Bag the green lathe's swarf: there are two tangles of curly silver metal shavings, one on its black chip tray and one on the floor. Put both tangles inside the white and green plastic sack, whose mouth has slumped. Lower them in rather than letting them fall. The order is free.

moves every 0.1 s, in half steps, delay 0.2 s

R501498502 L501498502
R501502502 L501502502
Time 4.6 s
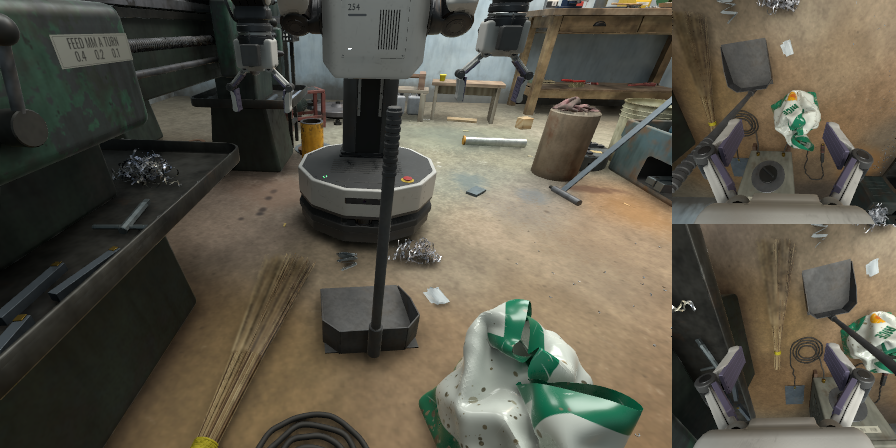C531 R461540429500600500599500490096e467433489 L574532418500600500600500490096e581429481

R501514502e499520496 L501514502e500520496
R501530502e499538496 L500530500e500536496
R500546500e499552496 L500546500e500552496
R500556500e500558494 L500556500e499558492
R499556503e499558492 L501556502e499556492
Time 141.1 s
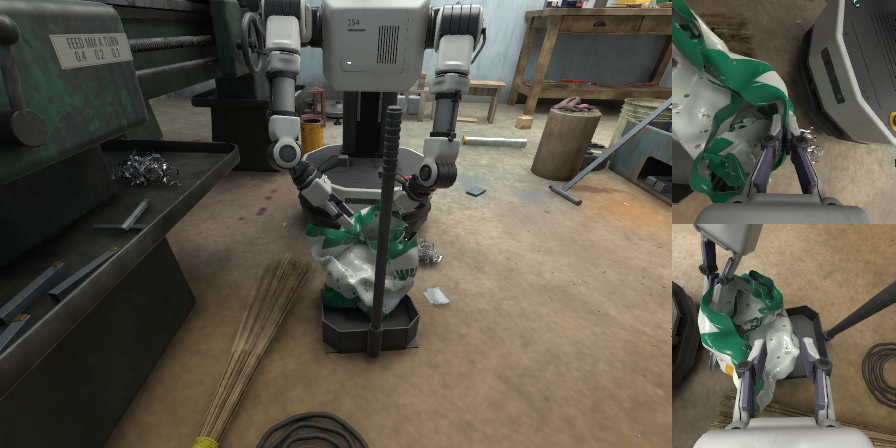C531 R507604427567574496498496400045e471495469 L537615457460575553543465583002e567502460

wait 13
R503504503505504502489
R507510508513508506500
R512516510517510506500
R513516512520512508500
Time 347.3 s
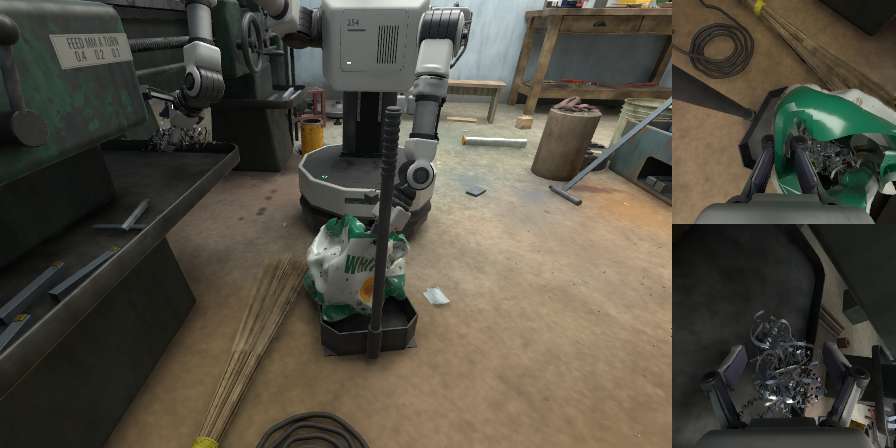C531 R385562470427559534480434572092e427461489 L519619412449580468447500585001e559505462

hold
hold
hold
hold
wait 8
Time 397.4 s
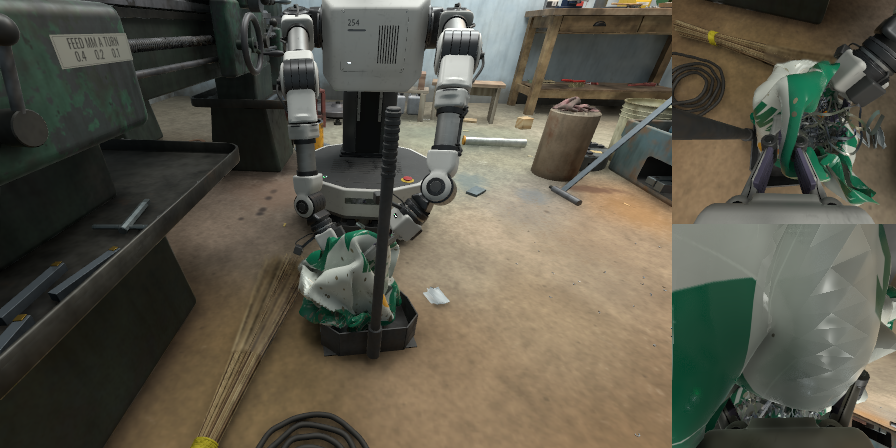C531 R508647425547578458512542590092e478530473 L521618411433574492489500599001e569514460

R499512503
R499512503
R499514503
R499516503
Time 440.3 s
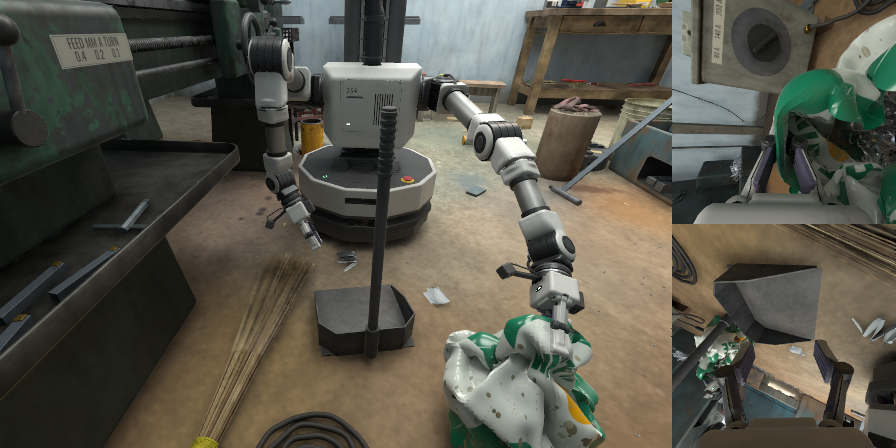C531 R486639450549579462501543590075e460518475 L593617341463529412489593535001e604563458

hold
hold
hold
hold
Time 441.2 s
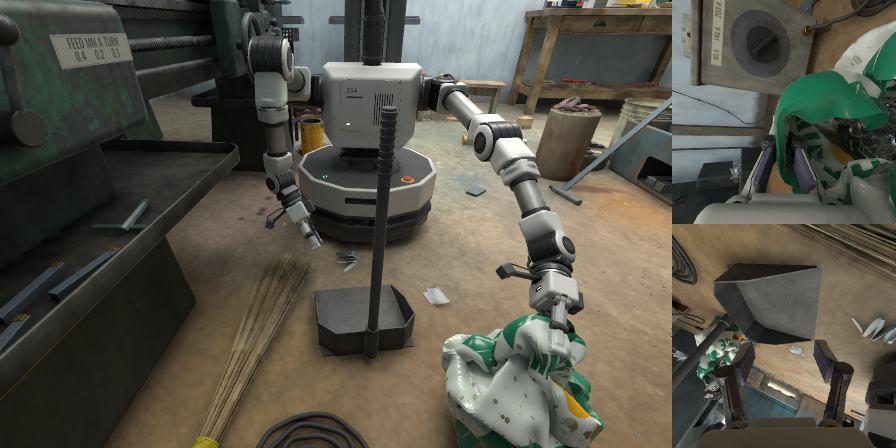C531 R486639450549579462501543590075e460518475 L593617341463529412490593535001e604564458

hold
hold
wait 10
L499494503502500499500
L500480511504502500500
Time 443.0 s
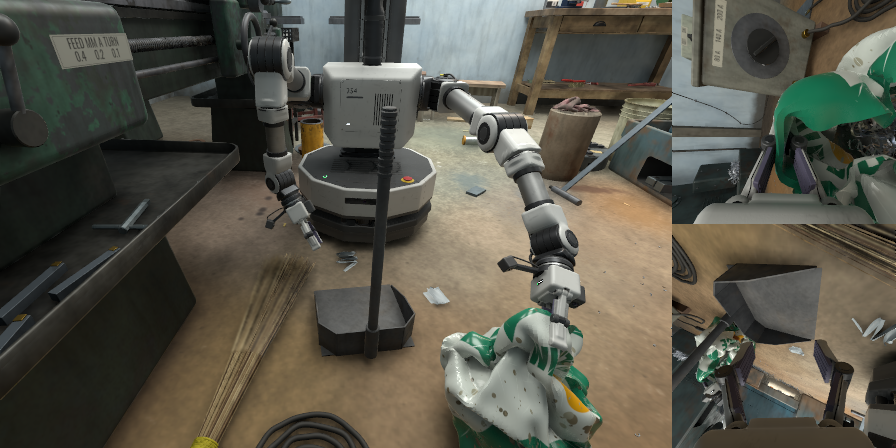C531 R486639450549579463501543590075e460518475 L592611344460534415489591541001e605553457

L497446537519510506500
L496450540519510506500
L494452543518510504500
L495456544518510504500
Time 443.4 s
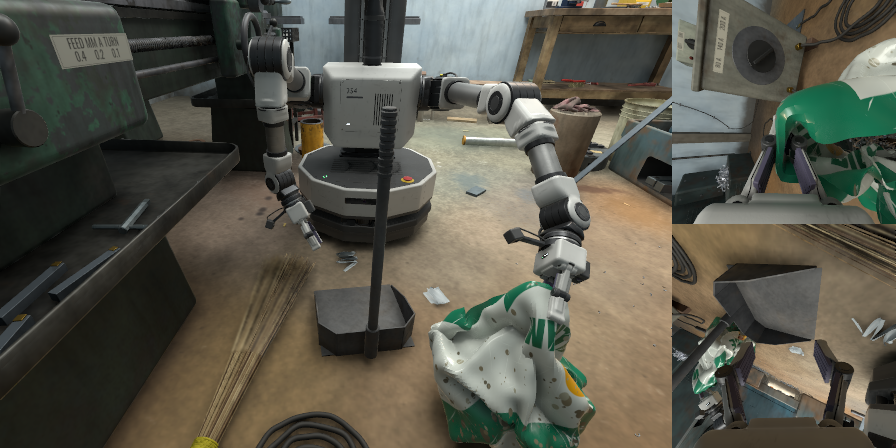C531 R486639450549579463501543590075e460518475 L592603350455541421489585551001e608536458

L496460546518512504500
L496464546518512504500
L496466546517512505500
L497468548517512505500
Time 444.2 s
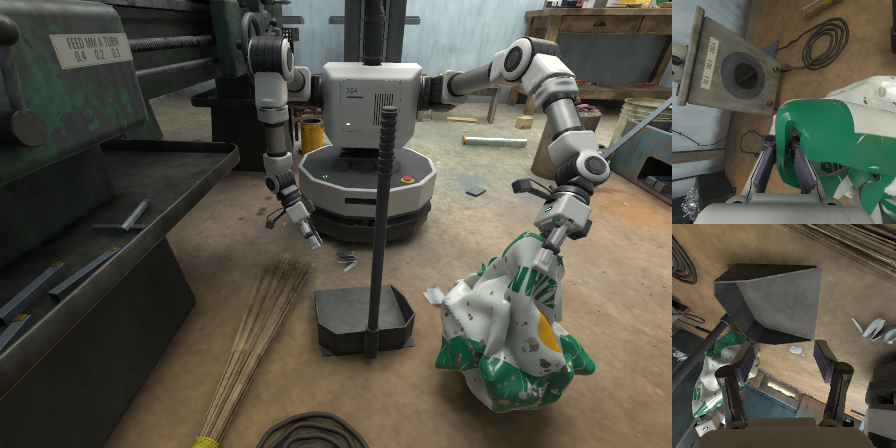C531 R486639450549579462501543590075e460518475 L590590367442555439494571570001e615516465

L498492511
hold
L499498503
hold
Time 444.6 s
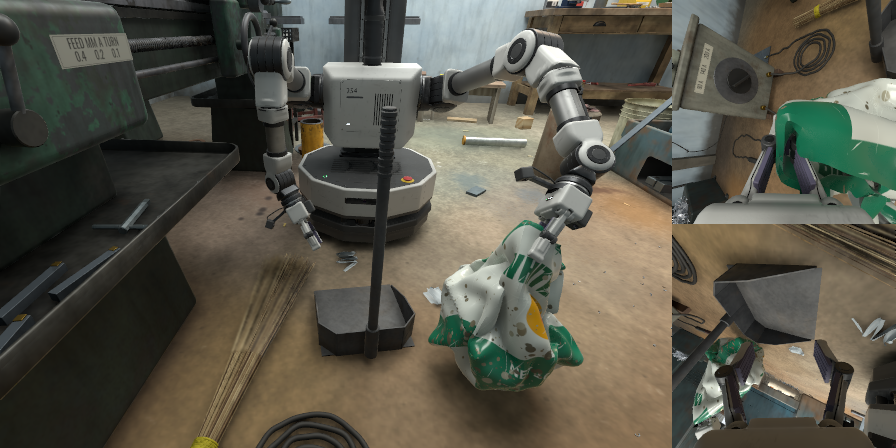C531 R486639450549579462501543590075e460518475 L590589369441556442495569572001e616514467

hold
hold
hold
L500498500
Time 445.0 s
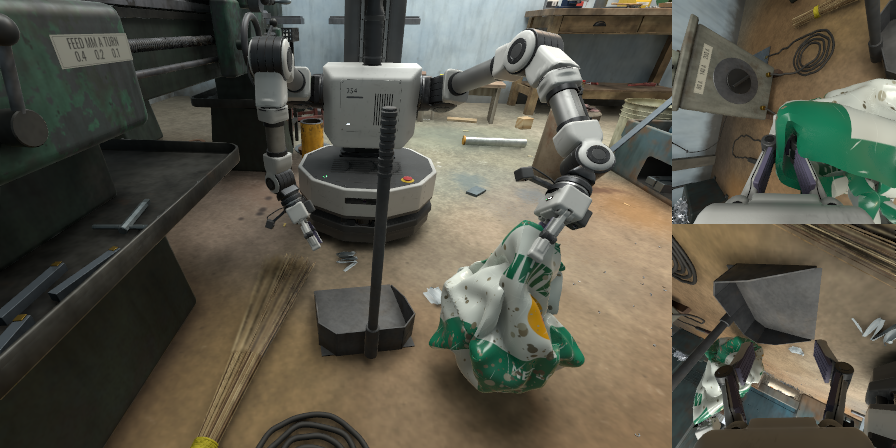C531 R486639450549579462501543590075e460518475 L590589369441556442495569572000e616514467

hold
hold
hold
hold
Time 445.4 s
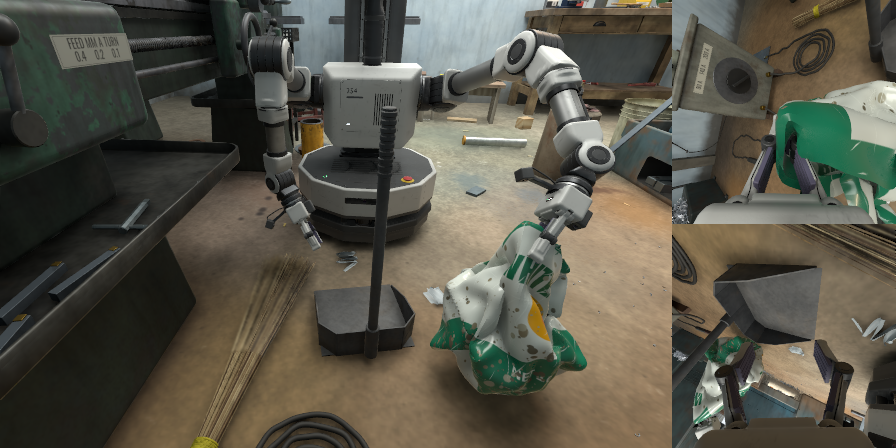C531 R486639450549579462501543590075e460518475 L590589369441556442495569572001e616514466

hold
hold
hold
hold
hold
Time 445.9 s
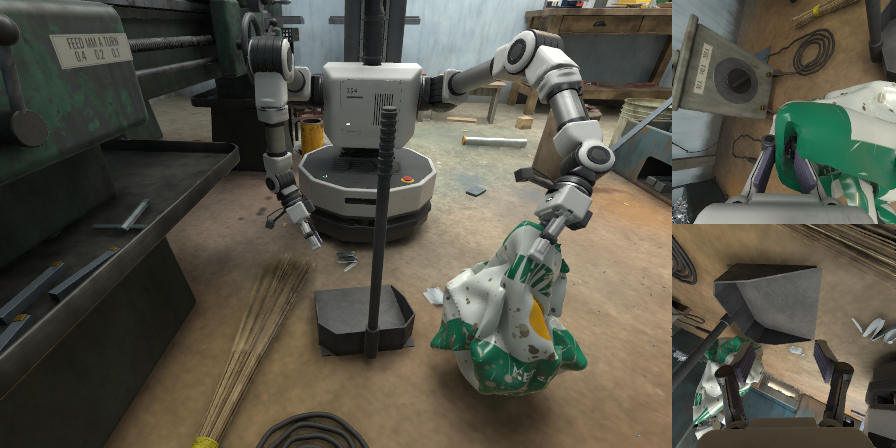C531 R486639450549579462501543590075e460518475 L590589369441556442495569572000e616514466

hold
hold
hold
hold
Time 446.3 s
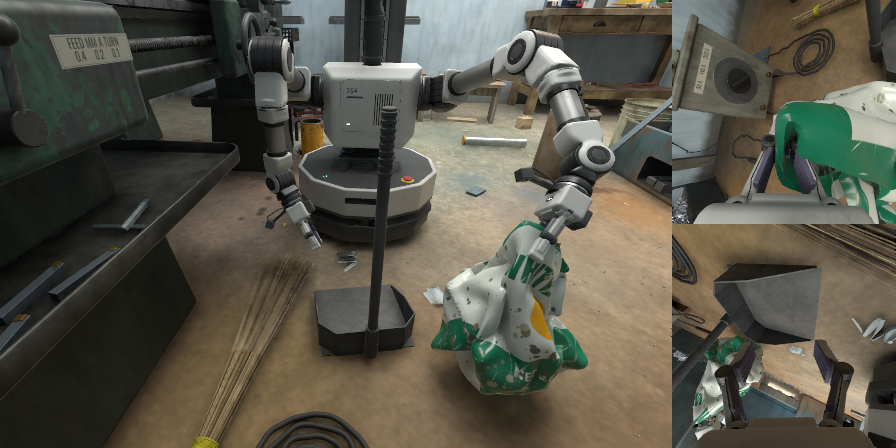C531 R486639450549579462501543590075e460518475 L590589369441556442495569572001e616514466

hold
hold
hold
L499510496
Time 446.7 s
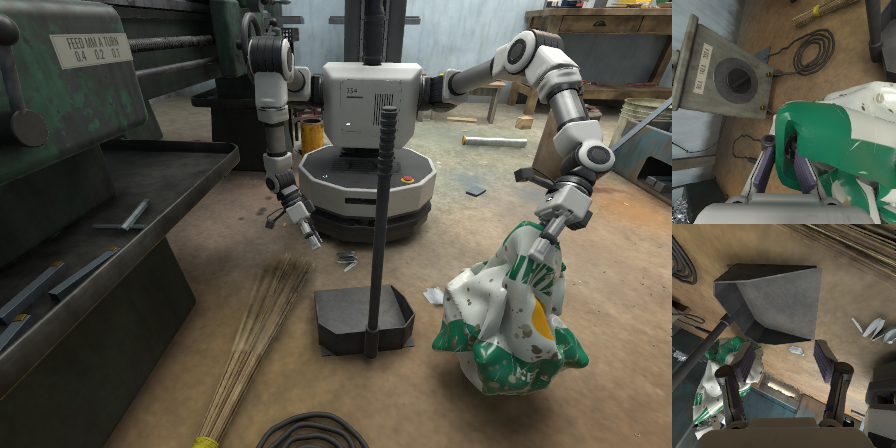C531 R486639450549579462501543590075e460518475 L590589369441556442495569572001e616514466

L498524490497500499500
L498532484494500500500
L499528479491498499500
L498524471489498500500
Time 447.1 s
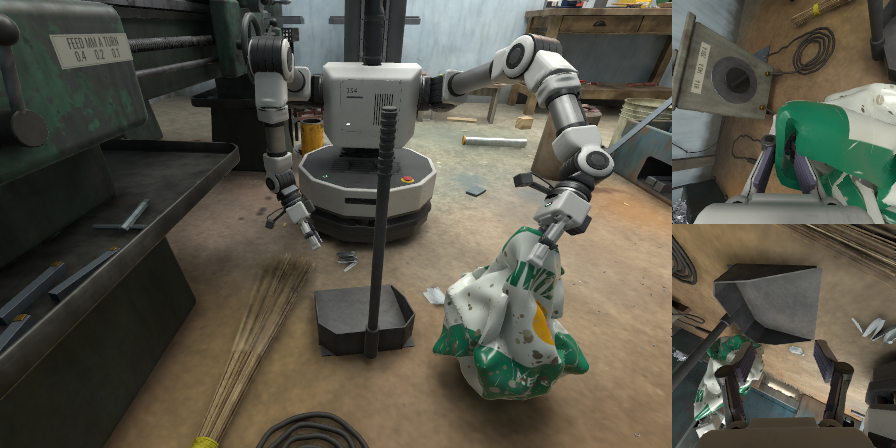C531 R486639450549579463501543590075e460518475 L590594367441555441495571571001e615518465

L498524465487498499500
L498524460485496499500
L495520459482496498500
L496518461482496498500
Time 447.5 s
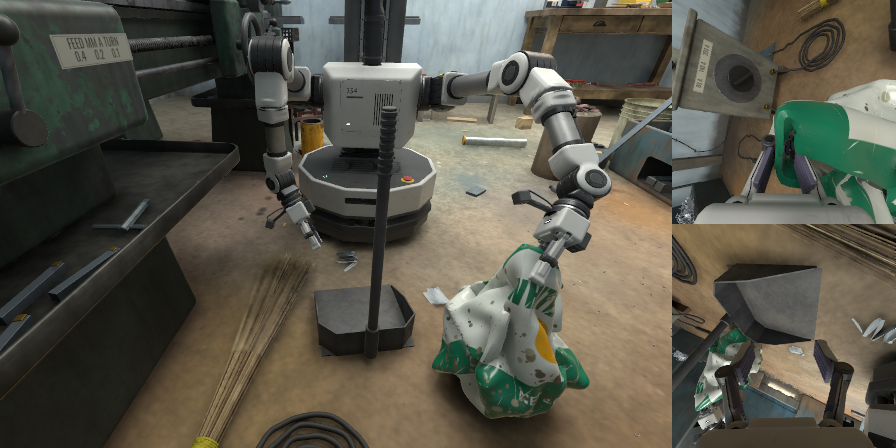C531 R486639450549579462501543590075e460518475 L590598361442551436494575565001e613527461

L497518463484496497500
L497518469484494497500
L497518474484494497500
L497520475484496497500
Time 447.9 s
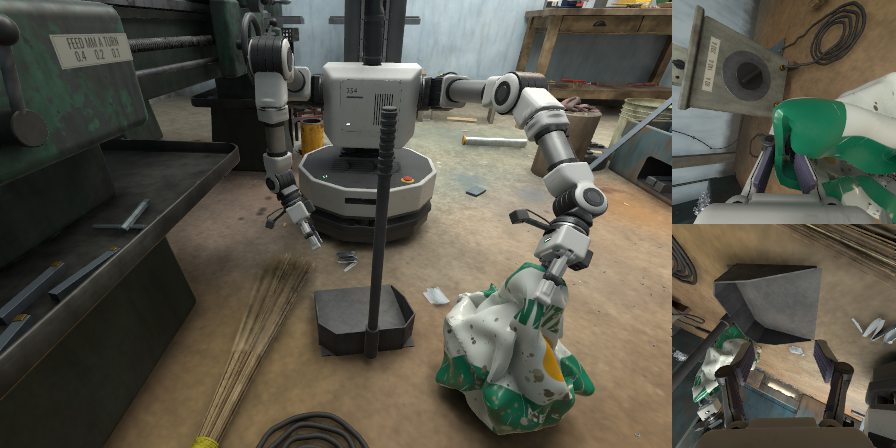C531 R486639450549579462501543590075e460518475 L589603353445544429494583556001e610537459

L498522477484496497500
L498526482484496497500
L496528484486494497500
L498532488488496496500
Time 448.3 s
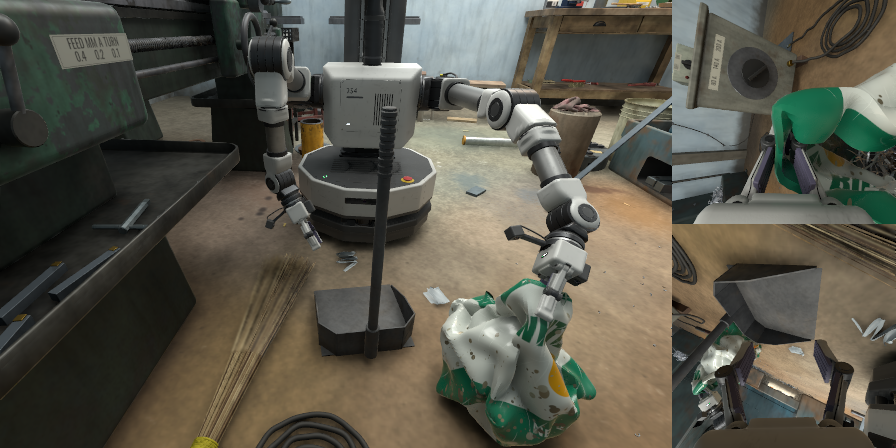C531 R486639450549579462501543590075e460518475 L588607349447538424494588548001e608546457

L497530491489496498500
L499530496490496497500
L497528499493496498500
L500518500
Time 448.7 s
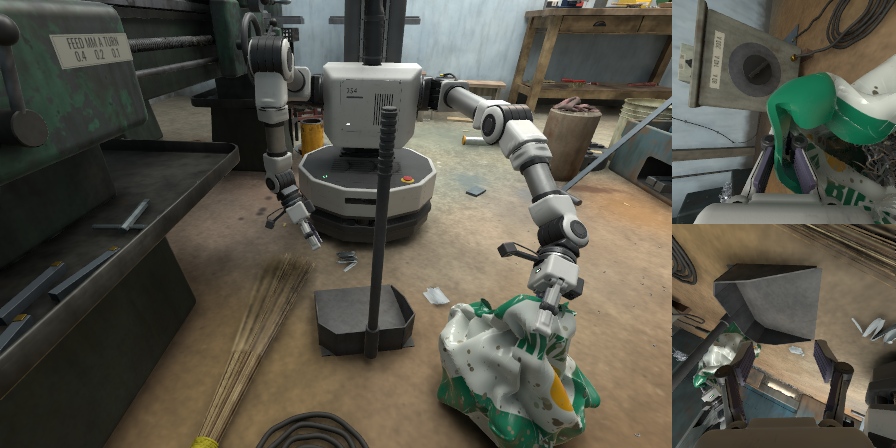C531 R486639450549579463501543590075e460518475 L588613347449534421495590542001e606554457

hold
L501498502
hold
hold
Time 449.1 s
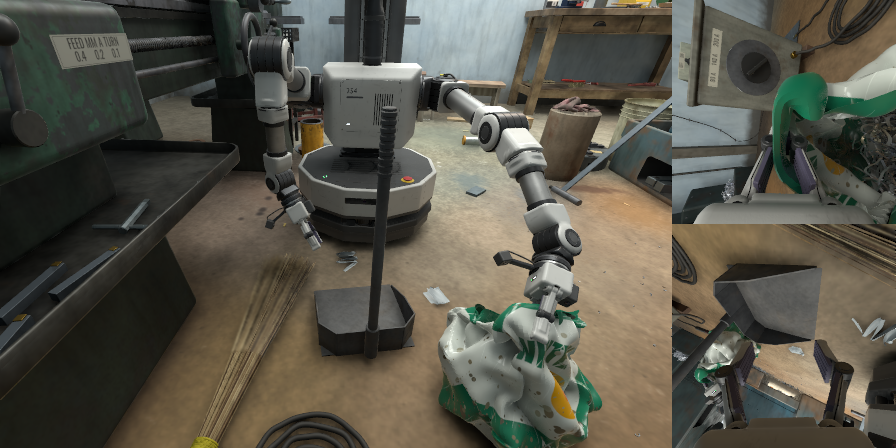C531 R486639450549579462501543590075e460518475 L588616346450533420495591541001e606557457

hold
hold
hold
hold
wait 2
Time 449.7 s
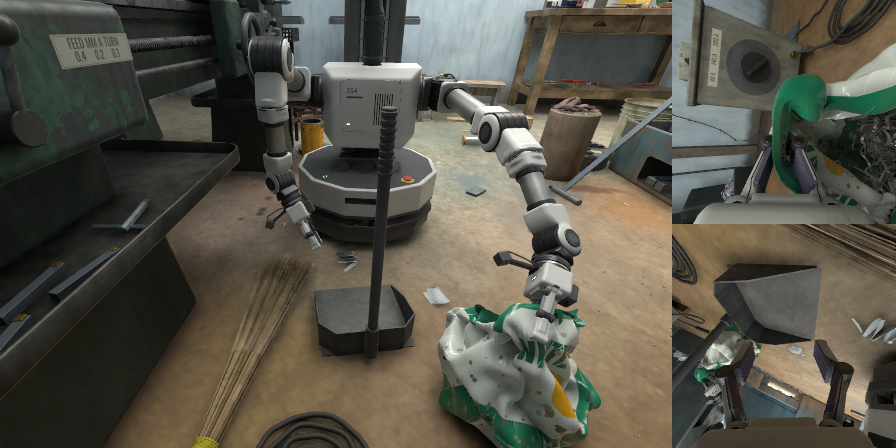C531 R486639450549579462501543590075e460518475 L588616346450533420495591541001e606557457

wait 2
L489490493497498499500
L480482486497496499500
L472476481497494497500
L472476481497494497500
L470476481495494498500
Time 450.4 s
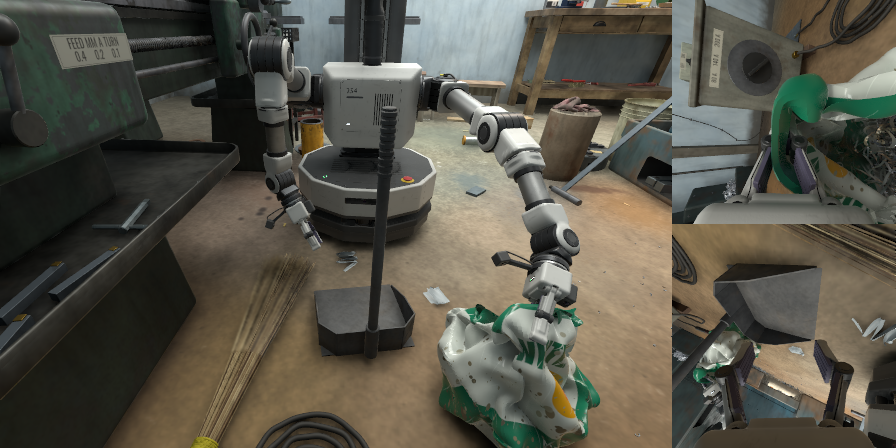C531 R486639450549579462501543590075e460518475 L585614344452532418495592540001e603557457

L472476483496494500500
L472476483496494500500
L477478483497494499500
L484484491
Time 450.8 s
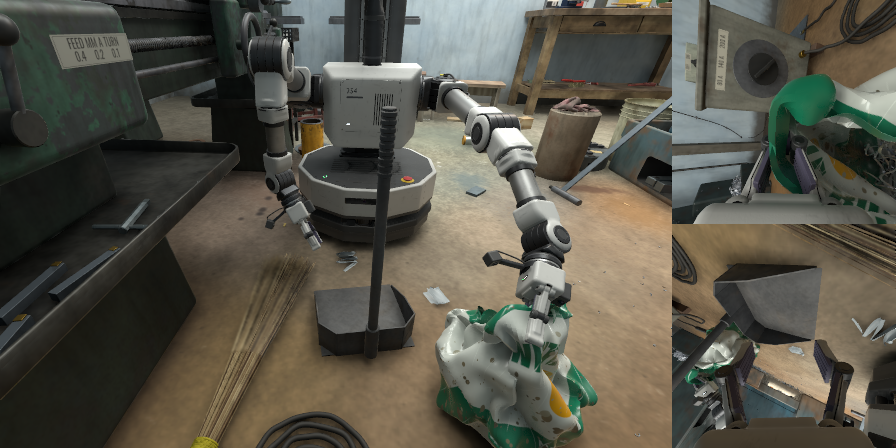C531 R486639450549579462501543590075e460518475 L580610341455531416494593537001e599558457

hold
hold
hold
hold
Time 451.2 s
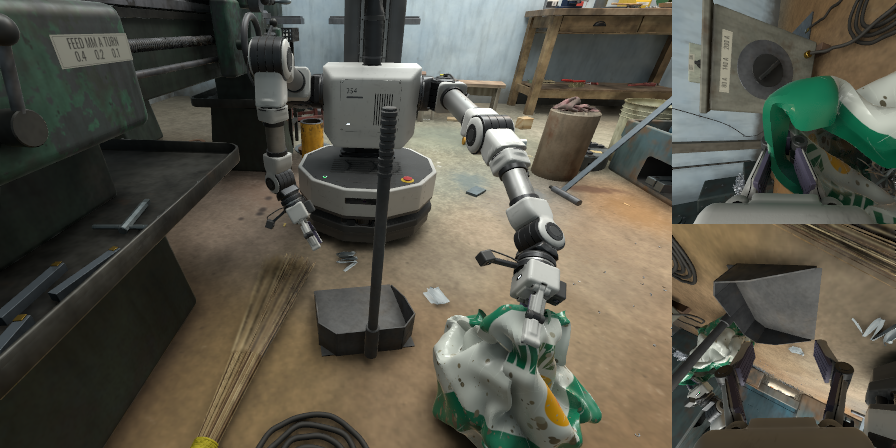C531 R486639450549579462501543590075e460518475 L578608339457531415494593537001e597559457

hold
hold
hold
hold
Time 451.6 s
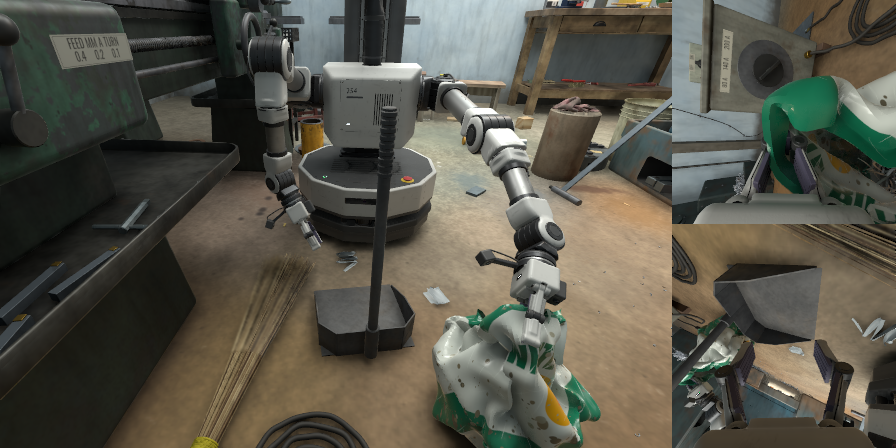C531 R486639450549579462501543590075e460518475 L578608339457531415494593537001e597559457

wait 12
L502506506
L503514508
L503522508
L502520506
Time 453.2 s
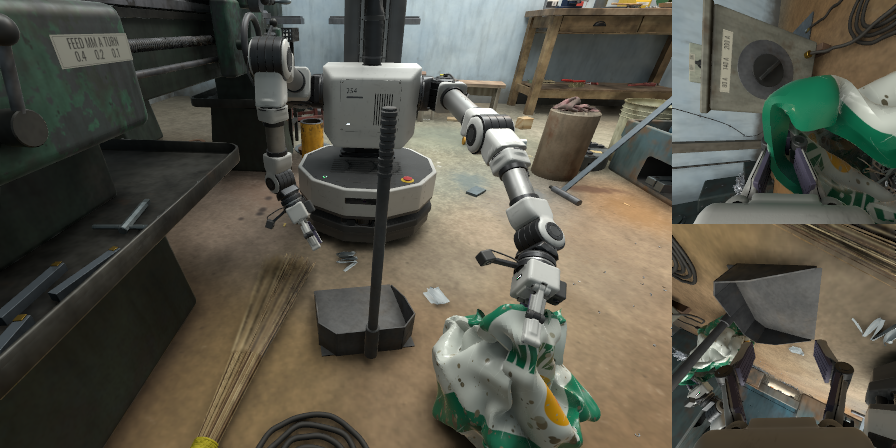C531 R486639450549579462501543590075e460518475 L578609339457531415494593537001e598560457

L502514506
hold
hold
hold
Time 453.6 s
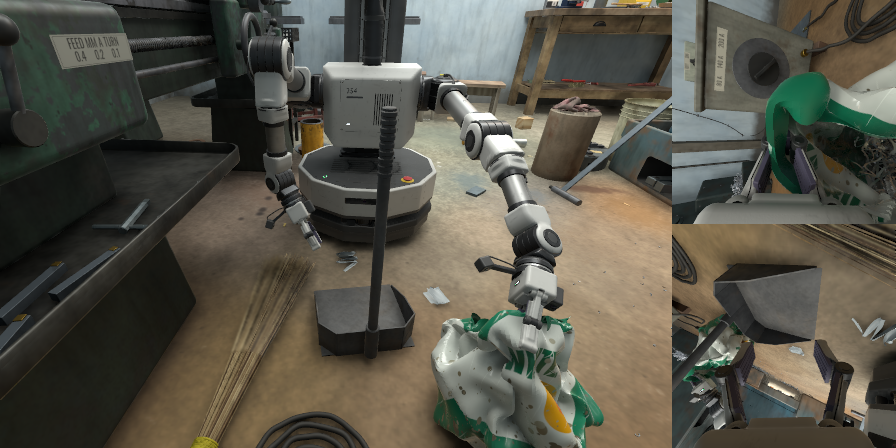C531 R486639450549579462501543590075e460518475 L578613339457531415494593537001e598563457

hold
hold
L499496503499500498540
L499496503499500498540
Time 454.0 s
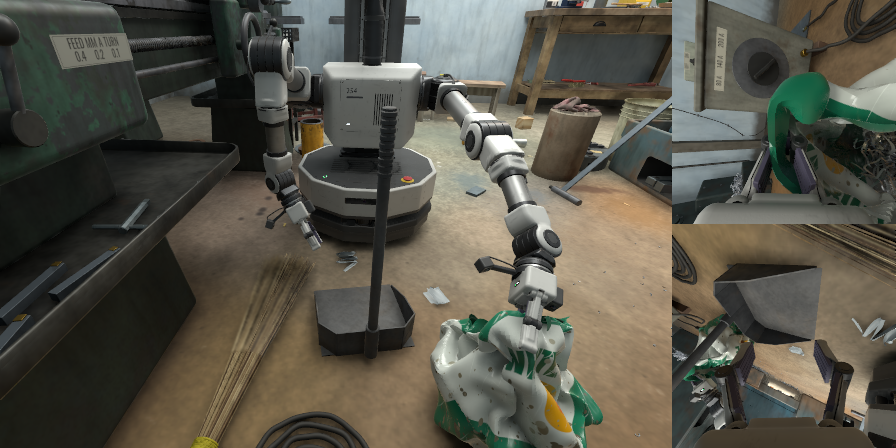C531 R486639450549579462501543590075e460518475 L578613339457531415494593537001e598563457

L500496504500500500540
L500498504500500500540
hold
hold
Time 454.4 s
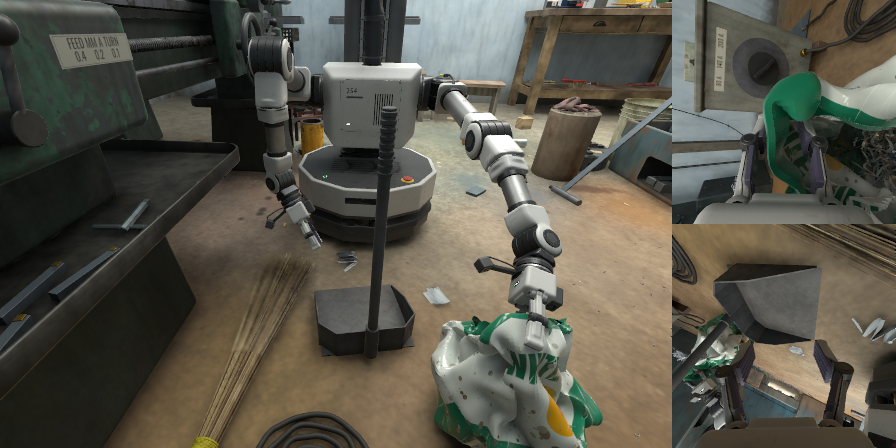C531 R486639450549579462501543590075e460518475 L578613339457531415494593536054e598562457

hold
hold
hold
hold
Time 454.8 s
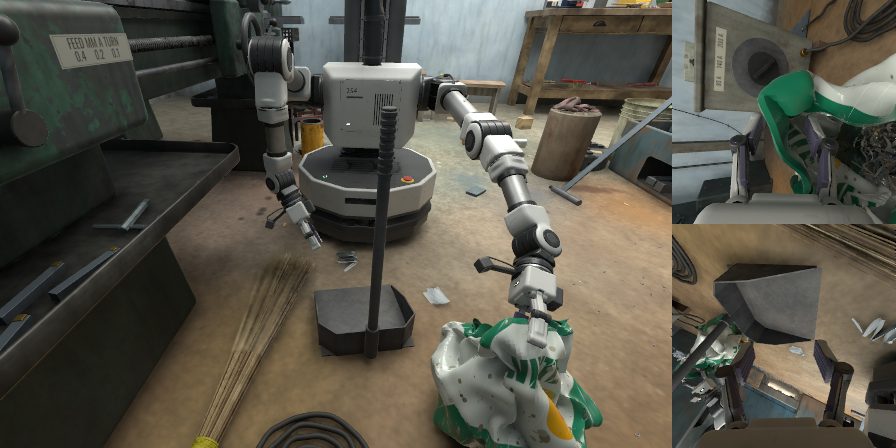C531 R486639450549579462501543590075e460518475 L578613339457531415495593536054e598563457

L500494506
L507488519
L514480531
L519476540
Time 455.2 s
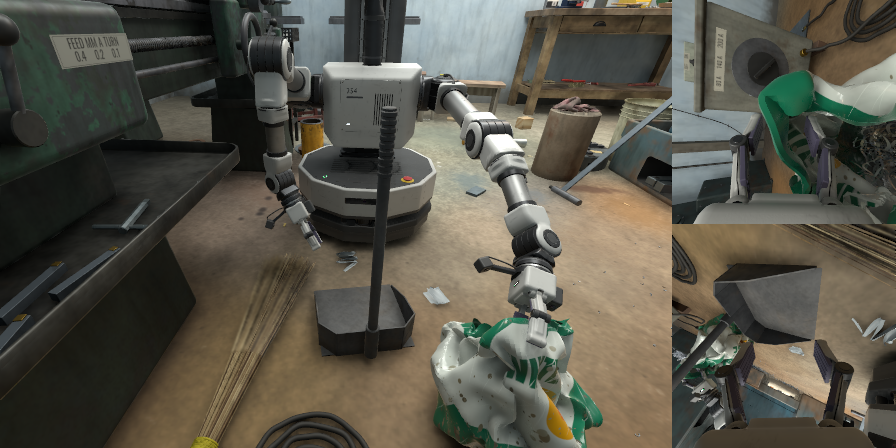C531 R486640450549579463501543590075e460518475 L579612341457531415494593536054e598559457

L518476542
L520476544
L520476544
L518474542
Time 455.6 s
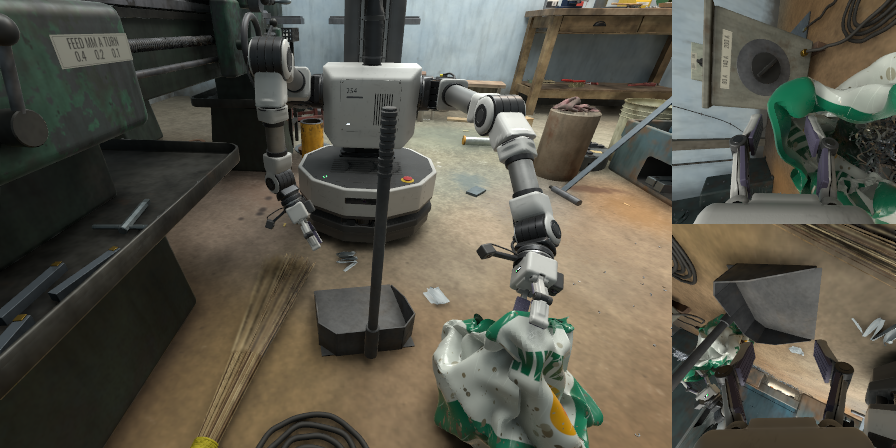C531 R486639450549579462501543590075e460518475 L583608349458530415494593536054e601544457

L519472540503500501500
L522466543504500500500
L524460549507500502500
L530450557511500500500
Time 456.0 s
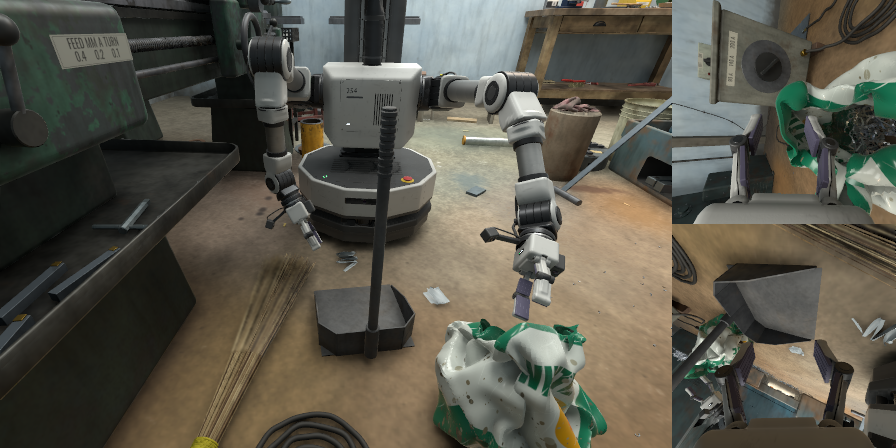C531 R486639450549579463501543590075e460518475 L587602357458532415494592538054e606532459

L534440564513500501500
L538436569515500501500
L541438570515500501500
L547444574513500501500
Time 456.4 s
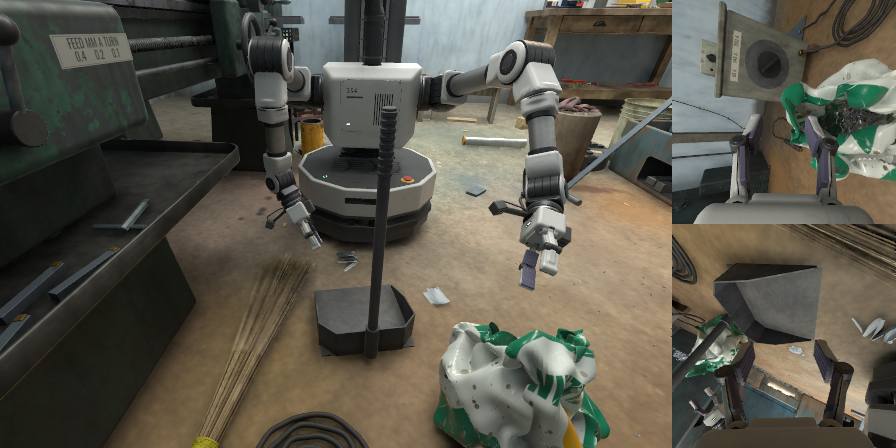C531 R486639450549579463501543590075e460518475 L593593367458537417493590544054e614515466

L553448579513500501500
L556452582513500501500
L558452581513498500500
L557456579511498500500
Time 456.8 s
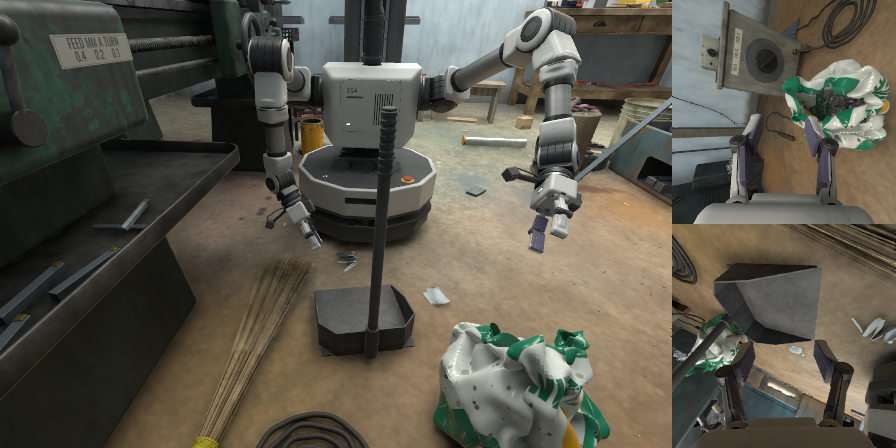C531 R486639450549579463501543590075e460518475 L602584382458544420492586551054e629502478

L553460574510498498500
L544468561508500499500
L530476542506500500500
L517488523
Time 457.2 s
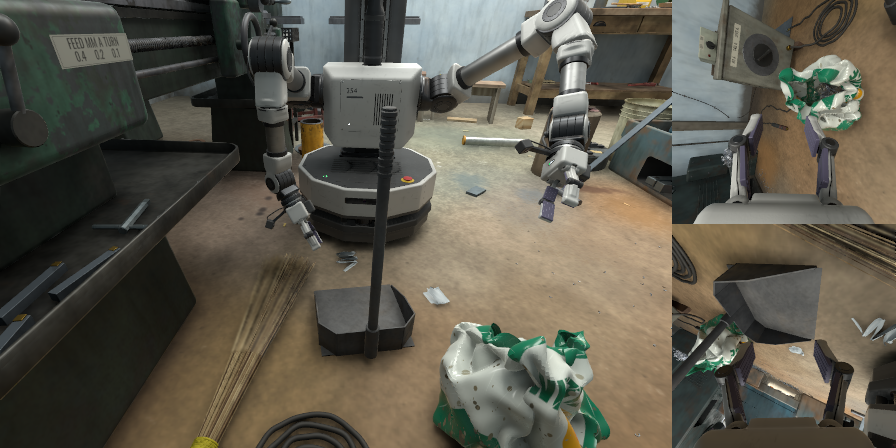C531 R486639450549579462501543590075e460518475 L612576395460548422491582556054e646496494

hold
hold
hold
hold
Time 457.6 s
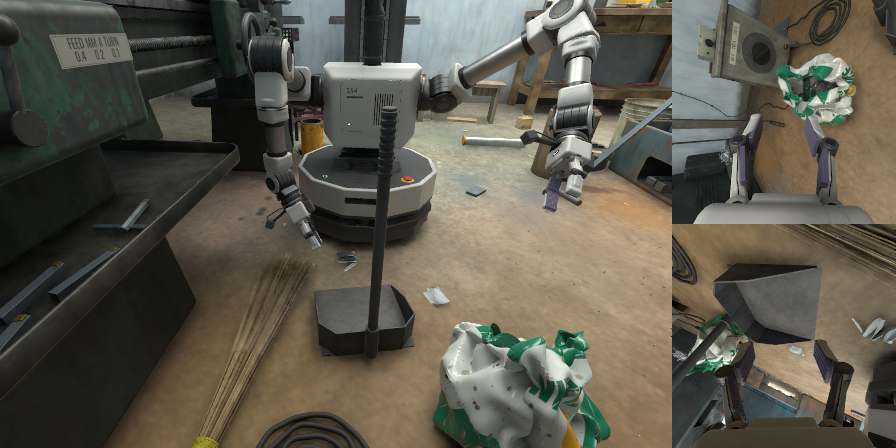C531 R486639450549579462501543590075e460518475 L614575398459549423491582557054e650497498

hold
L500496500
hold
hold
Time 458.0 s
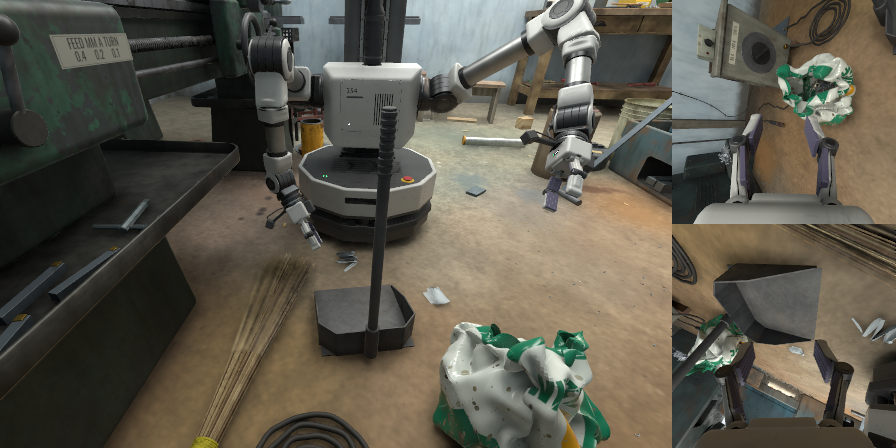C531 R486639450549579462501543590075e460518475 L614575398459550423491581557054e650497498

hold
hold
hold
hold
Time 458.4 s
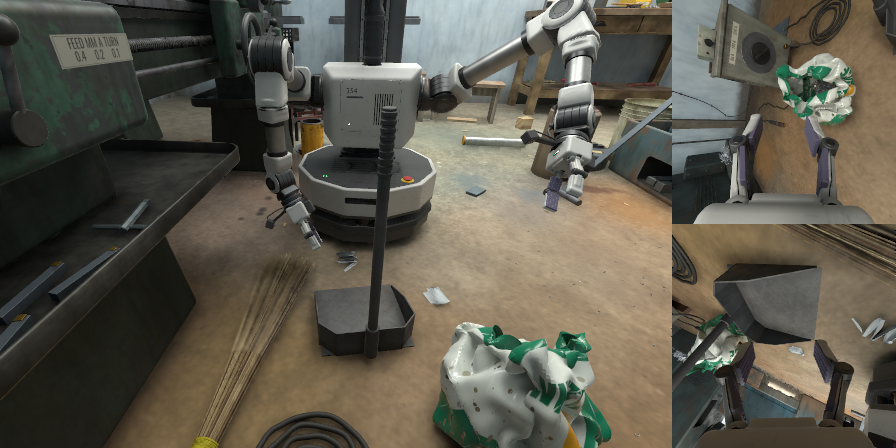C531 R486639450549579462501543590075e460518475 L614575398459550423491581557054e650496498

hold
hold
hold
hold
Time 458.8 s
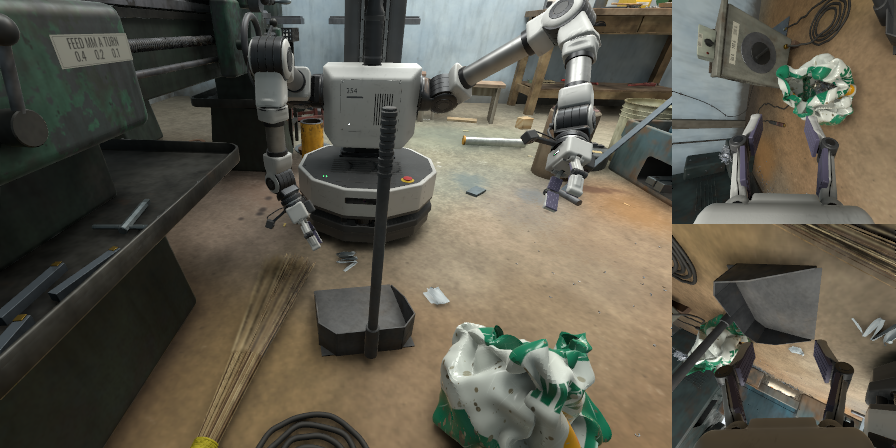C531 R486639450549579462501543590075e460518475 L614575398459550423491581557054e650496498

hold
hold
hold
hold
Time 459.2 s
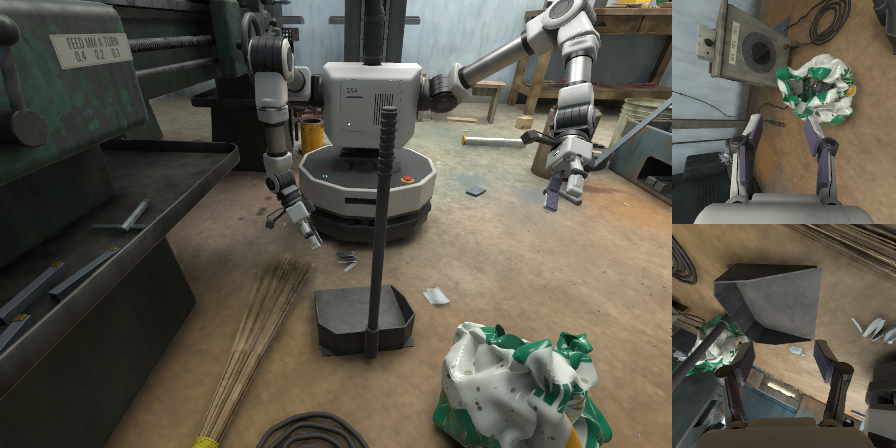C531 R486639450549579462501543590075e460518475 L614575398459550423491581557054e650496498

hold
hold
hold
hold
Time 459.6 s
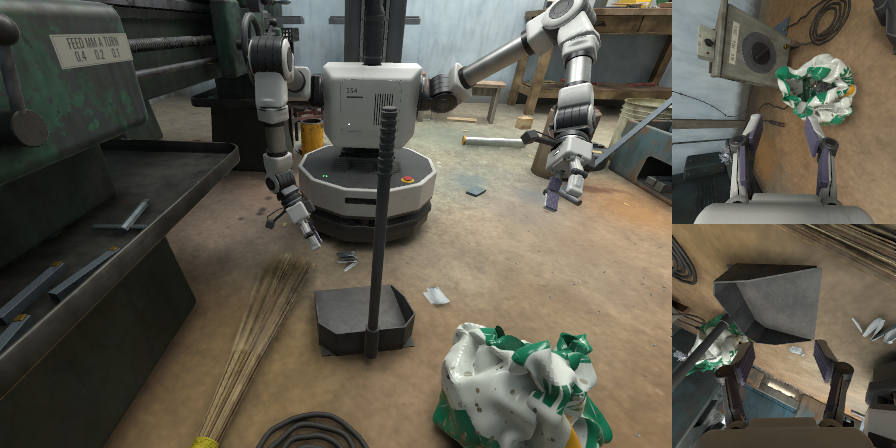C531 R486639450549579462501543590075e460518475 L614575398459550423491581557054e650496498

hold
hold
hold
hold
